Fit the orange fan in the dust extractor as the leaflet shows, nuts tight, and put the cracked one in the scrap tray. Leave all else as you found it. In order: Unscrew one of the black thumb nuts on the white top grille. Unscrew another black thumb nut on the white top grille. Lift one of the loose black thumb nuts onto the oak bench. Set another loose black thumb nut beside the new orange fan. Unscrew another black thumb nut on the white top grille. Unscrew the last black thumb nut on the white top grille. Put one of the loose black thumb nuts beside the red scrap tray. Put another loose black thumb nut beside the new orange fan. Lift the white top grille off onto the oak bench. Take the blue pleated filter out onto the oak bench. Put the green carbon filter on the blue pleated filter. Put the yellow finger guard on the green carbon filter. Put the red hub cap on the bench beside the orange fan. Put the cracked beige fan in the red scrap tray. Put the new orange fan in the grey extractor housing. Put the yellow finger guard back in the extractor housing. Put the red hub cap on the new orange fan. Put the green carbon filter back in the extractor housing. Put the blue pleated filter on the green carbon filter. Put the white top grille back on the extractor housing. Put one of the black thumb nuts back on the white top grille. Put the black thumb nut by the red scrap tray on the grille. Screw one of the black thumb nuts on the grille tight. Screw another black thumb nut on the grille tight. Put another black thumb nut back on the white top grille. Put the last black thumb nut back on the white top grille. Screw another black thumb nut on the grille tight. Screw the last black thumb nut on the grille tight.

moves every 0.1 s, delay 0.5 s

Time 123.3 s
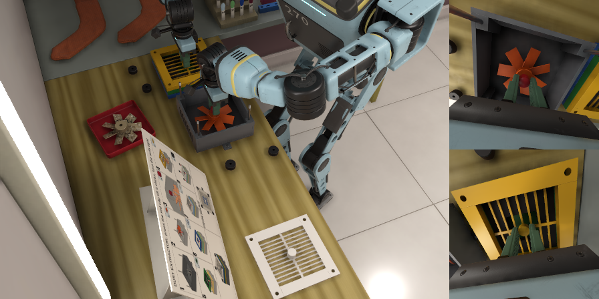C554 R474799558500600500463500593021e464729633 L500796501500600500462500592022e556722452

L500505500
L500507500
L499508499
L499511499
L500514499
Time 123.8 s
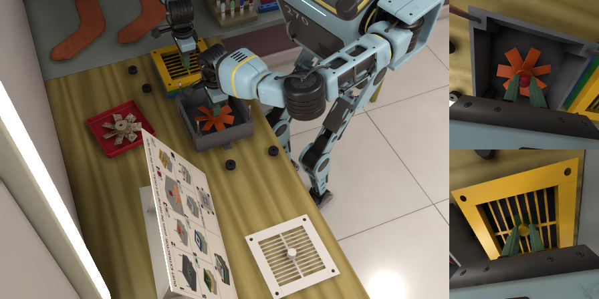C554 R474799558500600500463500593021e464729633 L500797501500600500462500592022e556722452

hold
hold
L500510499
L500507499
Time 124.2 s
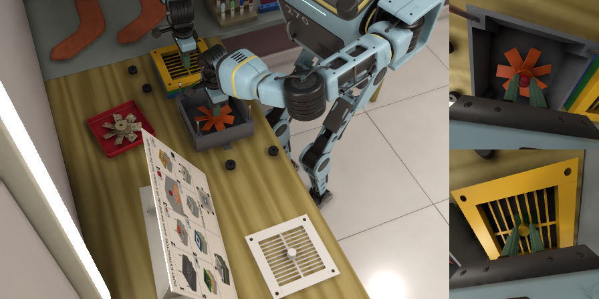C554 R475799558499600500463500593021e464729633 L500797501500600500462500592022e556723453

L499503499
L499500499
L499499499e500495500
hold
hold
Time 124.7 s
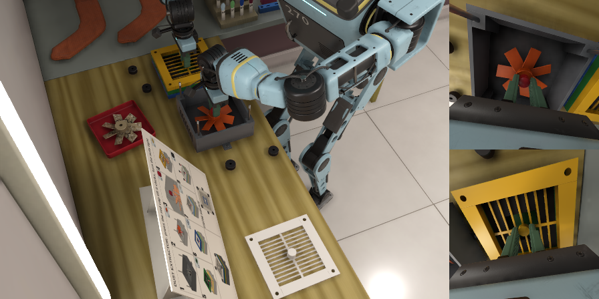C554 R475799558500600500463500593021e464729633 L500797501500600500462500592022e556723453

hold
L499499499500500500519
hold
L500499500
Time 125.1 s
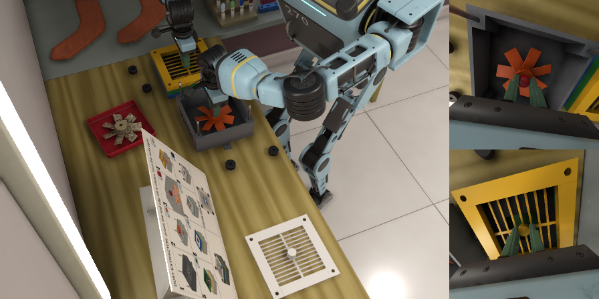C554 R474799558500600500463500593021e464729633 L500797501500600500462500592022e556722453

hold
hold
hold
R500492500 L500492500
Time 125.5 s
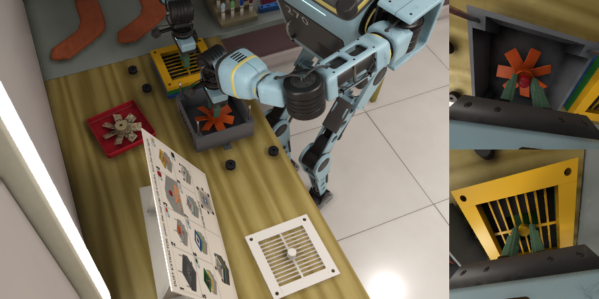C554 R474799558500600500463500593021e464729633 L500797501500600500462500592041e556722453

R500481500 L500483499
R501468498 L501470498
R502459496 L503461495
R505453489 L506460486
R508454482 L510464476e517477482
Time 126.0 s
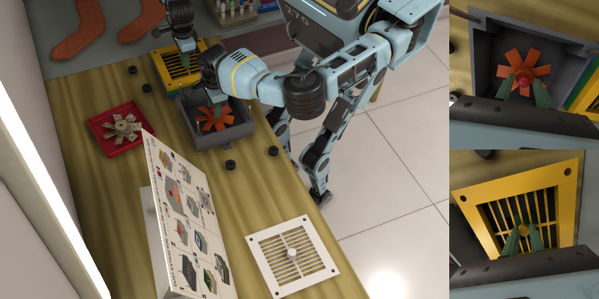C554 R474798558500600500463499593021e464729633 L500796501500600500462500592041e556722453

R512460473 L515474465e523482477
R516468466e486490458 L518483458e530488473
R520479459e487492449 L519490455
R521488455e490496445 L519492454
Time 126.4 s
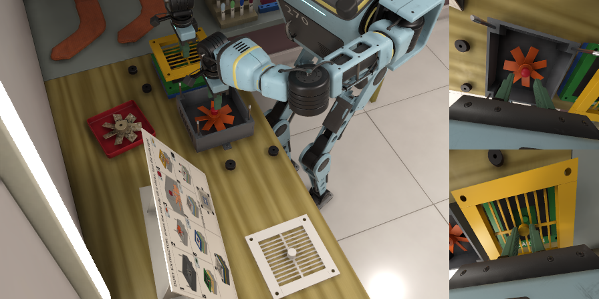C554 R475784557500600500463500593021e464725633 L501783500500600500462500592041e557716451

R522498454e495501442 L519494454
R522503453e499503444 L519493454
R523506454499499500500e503504446 L519493454
R523507455e507505448 L520494454499500500500
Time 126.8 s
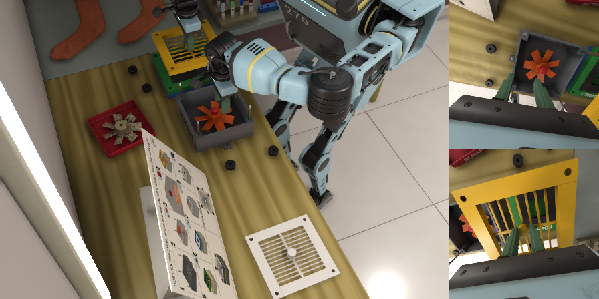C554 R481768545500600500463500593021e459721620 L507773484500600500462500592041e567709441

R521507457e509505453 L519494457
R519507460e511503458 L516494461
R514506470 L512497471
R509503480 L508497481
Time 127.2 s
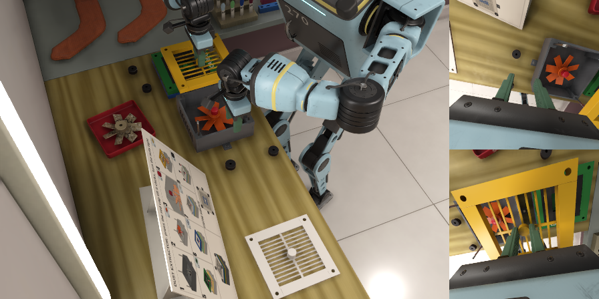C554 R491768522500600501462499593021e457721590 L516769462500600501462499592041e585707429

R504501491 L504498491
L501499497
hold
hold
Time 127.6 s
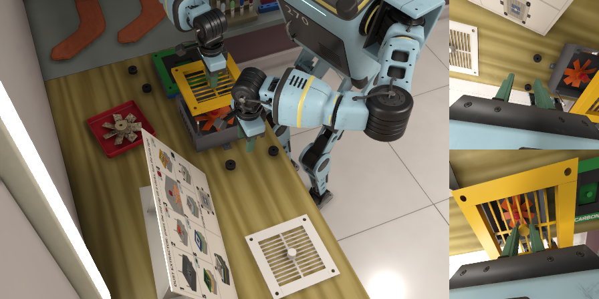C554 R499770507500600501462499592021e460722575 L523767447500600500462500592041e595706425

R500503500
R499507499500501500500
R499508499
R499506500
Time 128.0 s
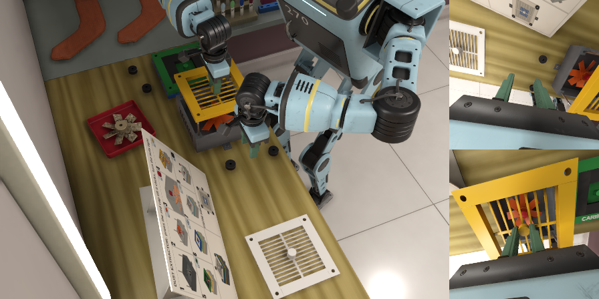C554 R500771503500600500462500592021e462723569 L525767443500600500462500592041e599706424

R500506500
R500506500
hold
hold
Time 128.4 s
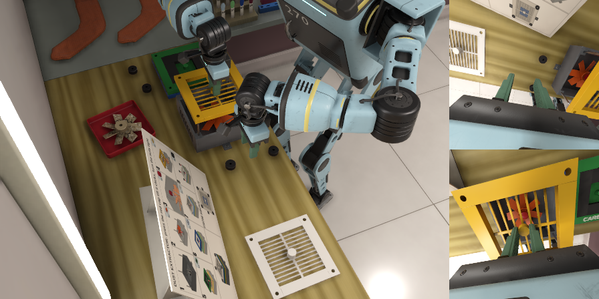C554 R500773503500600500463500593021e462724569 L525767443500600500462500592041e599706424

hold
R500506500
R501512500
R501517501
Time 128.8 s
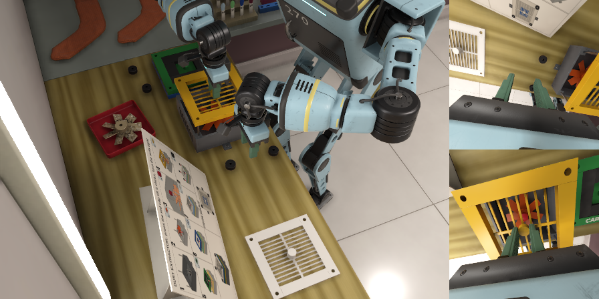C554 R500776503500600500463500593021e462725570 L525767444500600500462500592041e599706424

R500518501
R500519500
R500518500
R500516500
R500513500
